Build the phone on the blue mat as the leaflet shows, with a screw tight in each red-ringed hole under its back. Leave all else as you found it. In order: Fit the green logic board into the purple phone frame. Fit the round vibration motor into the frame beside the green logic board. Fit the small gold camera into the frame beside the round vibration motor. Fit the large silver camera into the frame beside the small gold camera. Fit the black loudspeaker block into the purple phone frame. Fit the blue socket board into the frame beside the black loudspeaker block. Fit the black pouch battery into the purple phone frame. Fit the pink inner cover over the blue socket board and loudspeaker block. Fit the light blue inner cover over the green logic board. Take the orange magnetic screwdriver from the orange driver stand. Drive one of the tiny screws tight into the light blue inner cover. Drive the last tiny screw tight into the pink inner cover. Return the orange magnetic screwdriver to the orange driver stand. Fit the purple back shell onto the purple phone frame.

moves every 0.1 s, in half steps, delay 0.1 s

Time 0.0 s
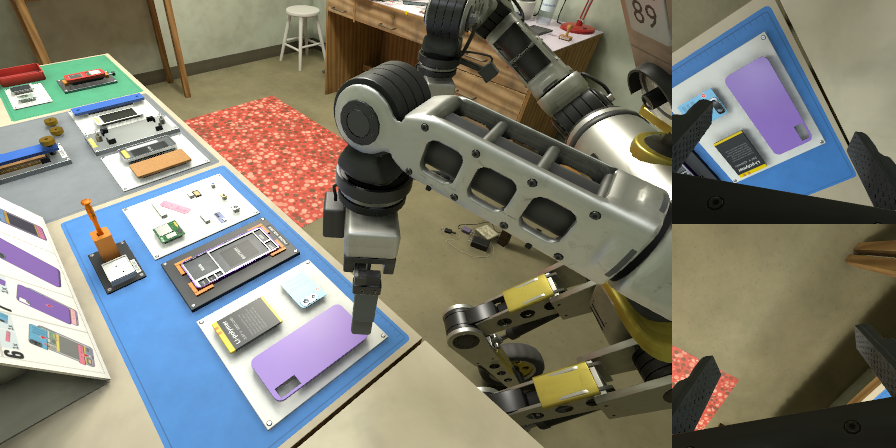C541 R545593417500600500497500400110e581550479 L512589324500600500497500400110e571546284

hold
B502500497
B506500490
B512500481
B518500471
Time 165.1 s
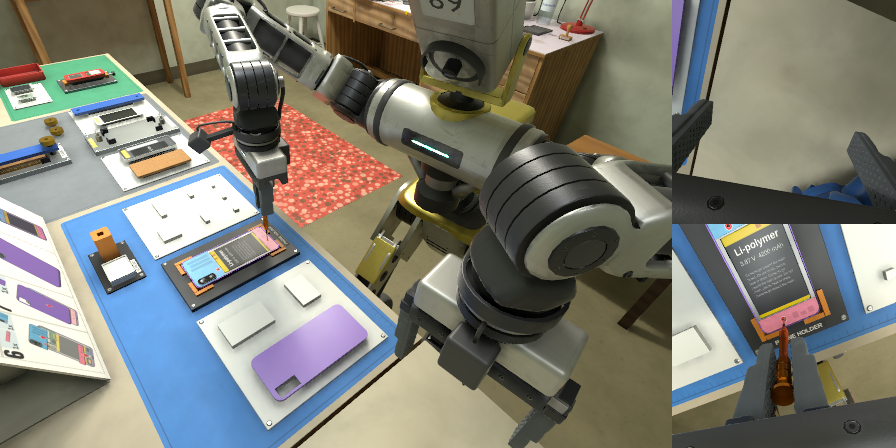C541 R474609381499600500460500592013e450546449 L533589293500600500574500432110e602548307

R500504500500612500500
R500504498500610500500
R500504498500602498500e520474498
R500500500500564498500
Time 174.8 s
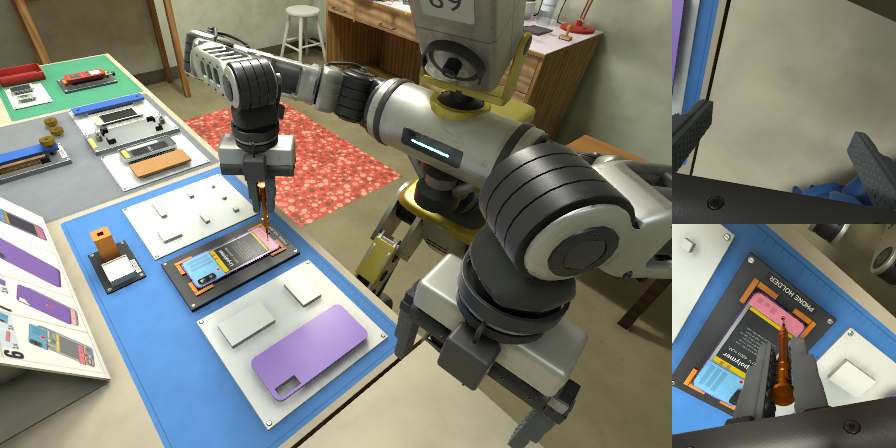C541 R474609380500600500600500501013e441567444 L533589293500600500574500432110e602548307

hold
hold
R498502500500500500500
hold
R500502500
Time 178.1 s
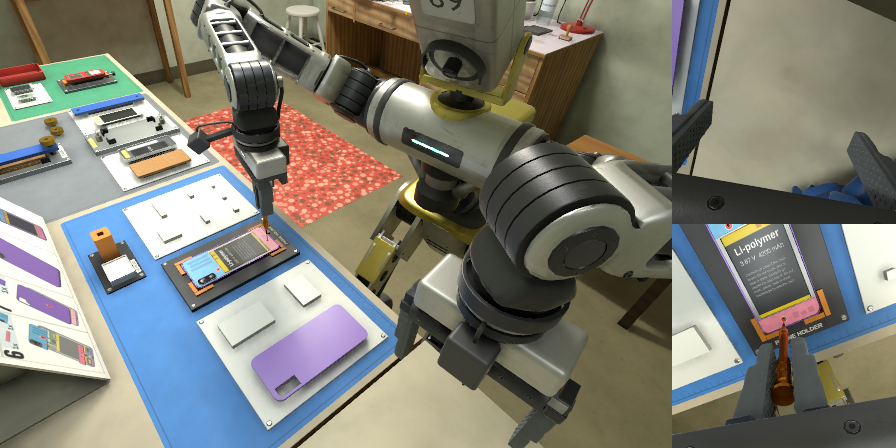C541 R474609381500600500460500592013e448549448 L533589293500600500574500432110e602548307

R500504500502610500500
R500504498502610500500
R500504498500604500500e518474498
R500504500500566500500
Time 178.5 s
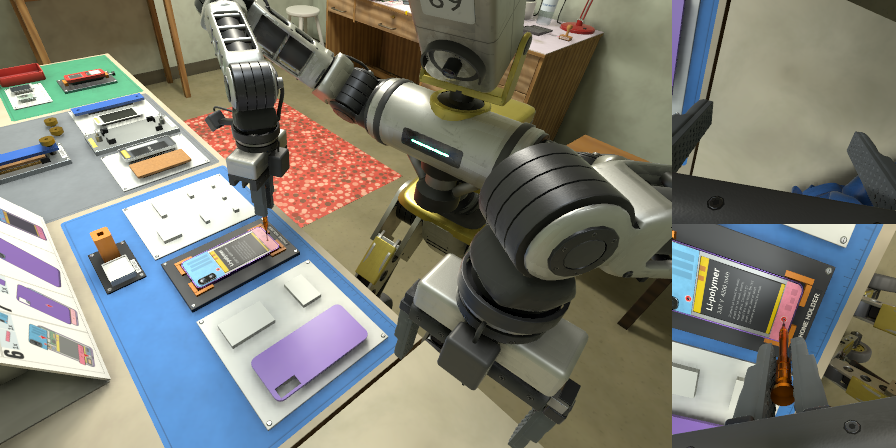C541 R474609381500600500541500591013e452544448 L533589293500600500574500432110e602548307

hold
hold
hold
R500496500
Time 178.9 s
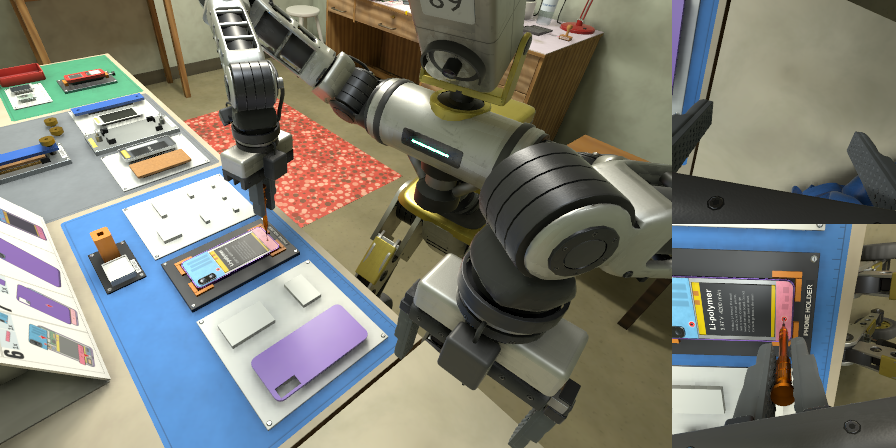C541 R474609380500600500557500582013e453542449 L533589293500600500574500432110e602548307

R498488500500498500500
R487482498500478500500
R475480497500452500500
R460476494500426500500
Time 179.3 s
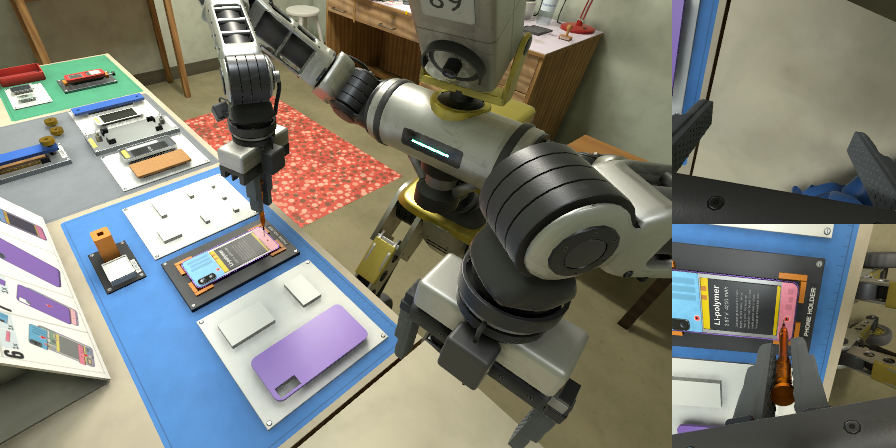C541 R472606380500600500547500588013e453542449 L533589293500600500574500432110e602548307

R449468492500406500500
R445466493500398500500e488518502
R445468493500398500500e492514500
R447470492500396502500
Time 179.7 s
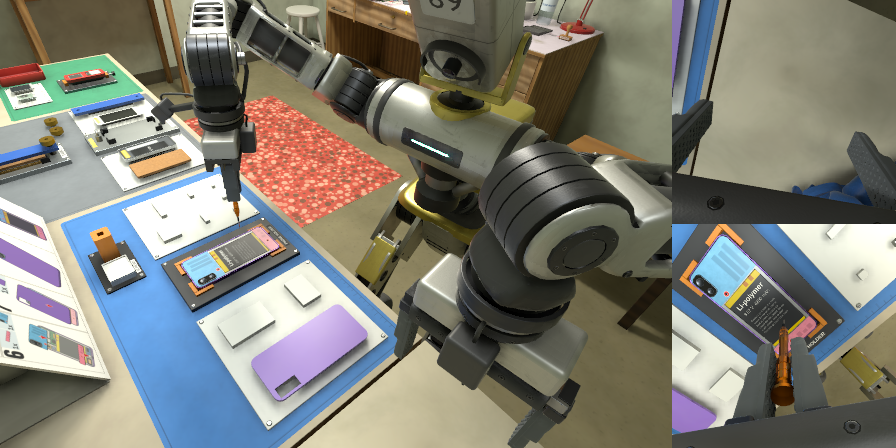C541 R461600379501600500478500598013e450547450 L533589293500600500574500432110e602548307

R445474493500396502500
R445484493500396500500
R445496493500396500500e490518492
R445502493498398500500e492516491
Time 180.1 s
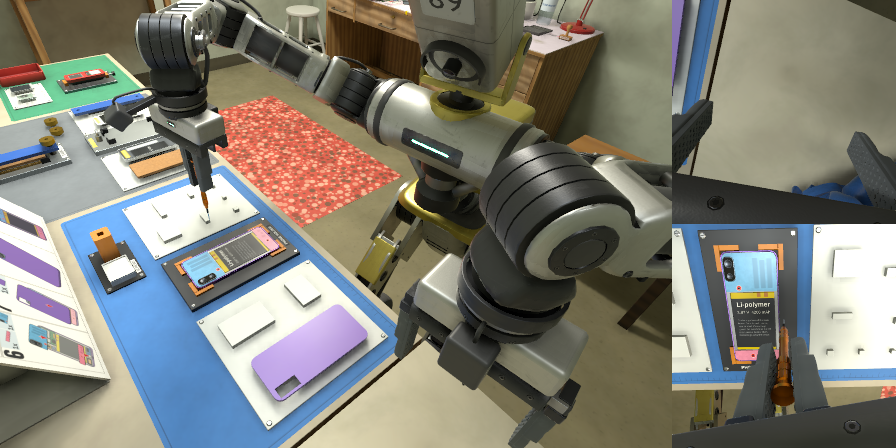C541 R449595377500600501415500553013e448551448 L533589293500600500574500432110e602548307

R445500491498398500500e492518489
R445500491500396500500e491518486
R445500491500396500500e492514483
R445500493500396502500
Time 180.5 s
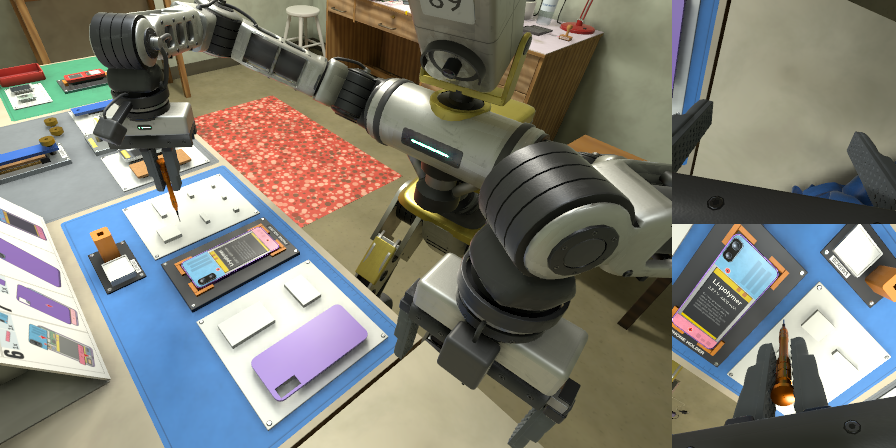C541 R438595376501600500401501488013e446555446 L533589293500600500574500432110e602548307

R445500493500396502500
R447500490500396500500
R447500490500396500500
R445500491498396500500
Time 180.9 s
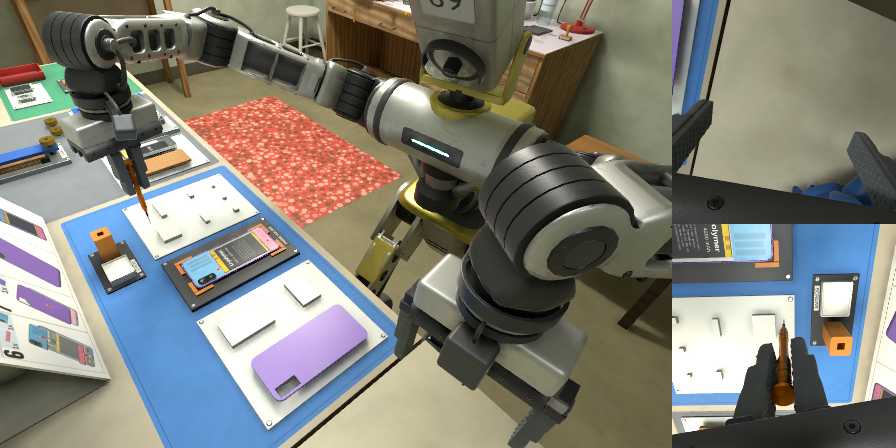C541 R425595374500600500446500416013e444558441 L533589293500600500574500432110e602548307

R445500491500398500500
R447500490500398502500e505500464
R449502490500398502500e509500463
R456500493500412500500e509500463
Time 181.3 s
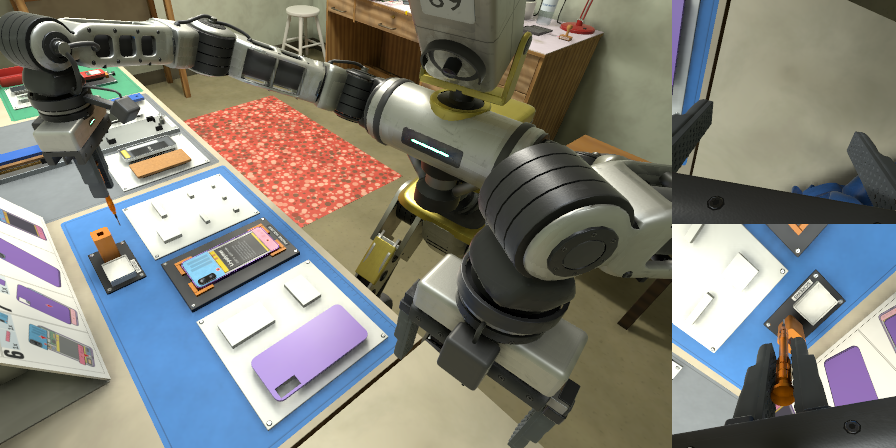C541 R414595372500600500511500401013e445560434 L533589293500600500574500432110e602548307

R464500495500432500500e506504468
R476498495498454502500
R487504497500472500500
R494514499500488500500
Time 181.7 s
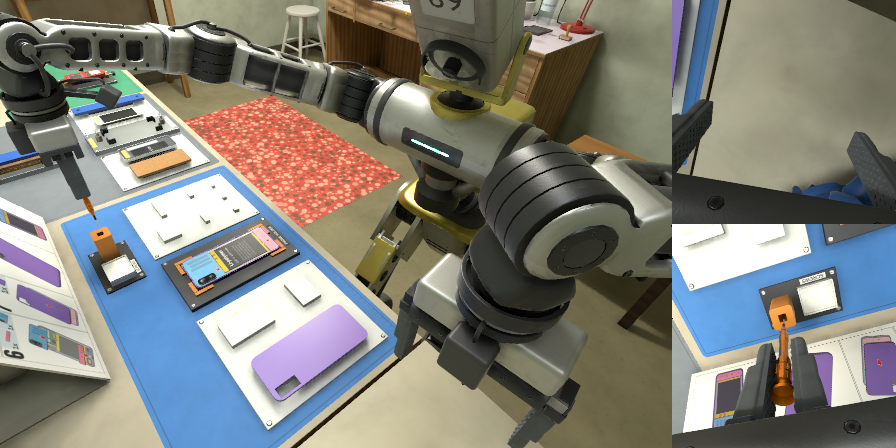C541 R406595370500600500562500422013e446560427 L533589293500600500574500432110e602548307

R498526500
R500536500
R500542500500500500500
R500544500
